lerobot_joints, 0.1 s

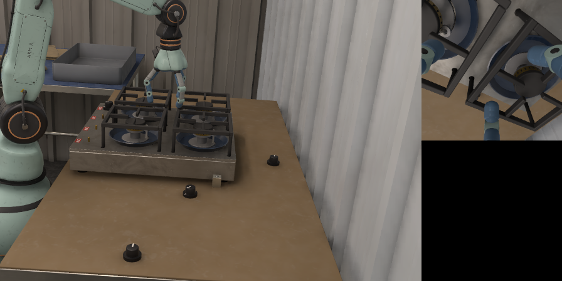R joints -25 -6 107 -5 67 23, 346 152 208, 4 2 -100, 100 7 5, 85, tips 0 -59 147, 41 24 147, -40 23 146. Torso joints 181. Base. Camera 456 -1279 659, 1 93 -37, 100 2 7
{"j1.pos": -25.3, "j2.pos": -5.8, "j3.pos": 106.9, "j4.pos": -5.2, "j5.pos": 66.5, "j6.pos": 22.9, "grip.pos": 60, "thumb_x.pos": 0.0, "thumb_y.pos": -58.7, "thumb_z.pos": 146.6, "index_x.pos": 40.9, "index_y.pos": 23.7, "index_z.pos": 146.5, "middle_x.pos": -40.0, "middle_y.pos": 23.2, "middle_z.pos": 146.4, "t1.pos": 181.3, "forward.pos": 0.0, "left.pos": 0.0, "turn_left.pos": 0.0}

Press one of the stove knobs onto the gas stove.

{"j1.pos": -22.8, "j2.pos": 3.1, "j3.pos": 95.5, "j4.pos": -4.8, "j5.pos": 67.3, "j6.pos": 18.1, "grip.pos": 46, "thumb_x.pos": 0.0, "thumb_y.pos": -48.7, "thumb_z.pos": 146.6, "index_x.pos": 30.9, "index_y.pos": 17.7, "index_z.pos": 146.5, "middle_x.pos": -30.0, "middle_y.pos": 17.2, "middle_z.pos": 146.4, "t1.pos": 181.3, "forward.pos": 0.0, "left.pos": 0.0, "turn_left.pos": 0.0}
